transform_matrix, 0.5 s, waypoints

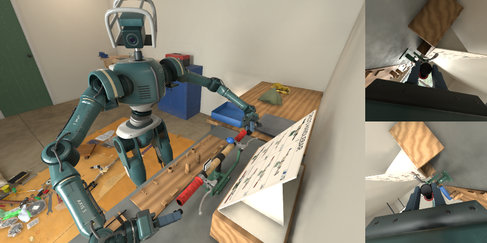R 554 -319 135, 38 90 -19, -43 -1 -90, 29. L 553 324 135, 38 -91 -18, 42 -1 91, 29. Base. Camera 768 -539 656, -56 67 -49, 77 64 0
right matrix: 0.818 -0.428 0.384 0.554 -0.428 -0.007 0.904 -0.319 -0.384 -0.904 -0.188 0.135; gripper: 0.029
left matrix: 0.823 0.424 0.379 0.553 0.421 -0.006 -0.907 0.324 -0.382 0.906 -0.184 0.135; gripper: 0.029
base: 0.000 0.000 0.000

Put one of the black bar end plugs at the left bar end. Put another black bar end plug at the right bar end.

right matrix: 0.819 -0.428 0.382 0.534 -0.425 -0.007 0.905 -0.305 -0.385 -0.904 -0.187 0.144; gripper: 0.000
left matrix: 0.824 0.423 0.377 0.534 0.419 -0.007 -0.908 0.310 -0.382 0.906 -0.183 0.144; gripper: 0.000
